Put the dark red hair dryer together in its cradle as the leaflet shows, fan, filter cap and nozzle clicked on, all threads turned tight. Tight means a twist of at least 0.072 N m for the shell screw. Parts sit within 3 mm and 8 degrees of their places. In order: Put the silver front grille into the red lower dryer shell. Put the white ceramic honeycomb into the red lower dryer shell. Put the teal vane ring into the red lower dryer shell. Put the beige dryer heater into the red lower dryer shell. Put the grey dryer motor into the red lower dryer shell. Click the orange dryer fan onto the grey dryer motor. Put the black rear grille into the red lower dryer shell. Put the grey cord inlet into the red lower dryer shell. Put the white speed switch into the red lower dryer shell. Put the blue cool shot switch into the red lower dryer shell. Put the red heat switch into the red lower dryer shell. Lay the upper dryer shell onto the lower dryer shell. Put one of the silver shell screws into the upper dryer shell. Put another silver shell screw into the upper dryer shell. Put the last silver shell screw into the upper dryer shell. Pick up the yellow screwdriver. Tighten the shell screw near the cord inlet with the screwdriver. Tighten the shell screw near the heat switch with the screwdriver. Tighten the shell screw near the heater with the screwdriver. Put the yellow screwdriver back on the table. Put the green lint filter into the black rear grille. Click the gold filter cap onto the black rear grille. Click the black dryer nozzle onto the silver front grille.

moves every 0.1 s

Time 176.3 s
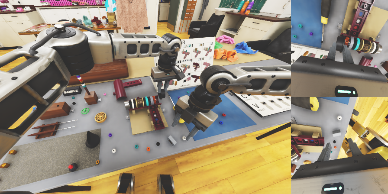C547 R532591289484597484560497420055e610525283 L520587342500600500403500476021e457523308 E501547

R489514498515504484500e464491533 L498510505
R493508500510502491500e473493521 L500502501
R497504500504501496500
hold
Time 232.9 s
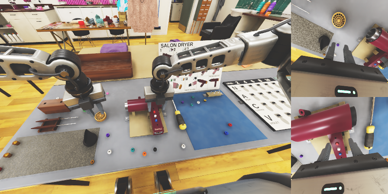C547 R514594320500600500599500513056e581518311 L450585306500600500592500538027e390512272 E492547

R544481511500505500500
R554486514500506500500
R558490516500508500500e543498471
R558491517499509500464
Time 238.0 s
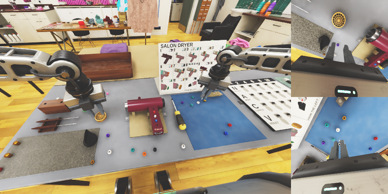C547 R573593338501600500590499455008e617523282 L450586306500600500592500538027e389512272 E492547

R447495469500485501500e493494509
R447495468499484501500e488492515
R446495468499484500500e484491520
R446495468500485500500e480492523
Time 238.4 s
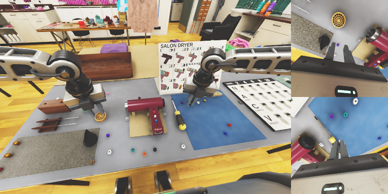C547 R550591324501600501597499477008e612520288 L450586306500600500592500538027e389512272 E492547

R447495469500485501500e474492526
R447495469499485501500e470491528
R447495469499485501500e462491530
R447496469500485500500e457491530
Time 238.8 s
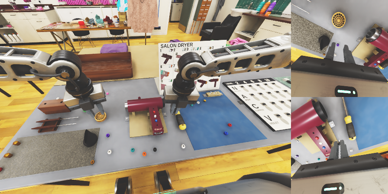C547 R528589310500600500600500499008e599516300 L450586306500600500592500538027e389512272 E492547

R451498471500485500500e456492527
R457501474499487500500
R473508484499492501500
R490514494
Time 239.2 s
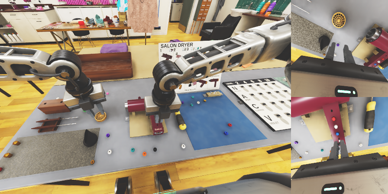C547 R513590301500600500599500515008e582514309 L451586306500600500592500538027e390512272 E492547

R499511500
hold
hold
R500500500
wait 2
R500501500500500501500
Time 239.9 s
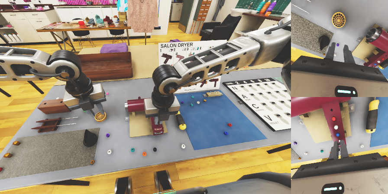C547 R513592301500600500599500515008e581516310 L450586306500600500592500538027e389512272 E492547

R500503500500500502500
R500504499
R500504499500500501500
R500503500
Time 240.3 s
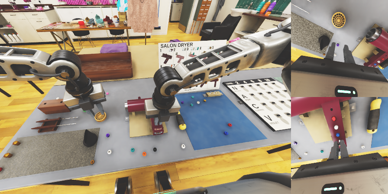C547 R513594301498600500599502515008e582517310 L450586306500600500592500538027e389512272 E492547

R500502500
hold
hold
hold
R500502500
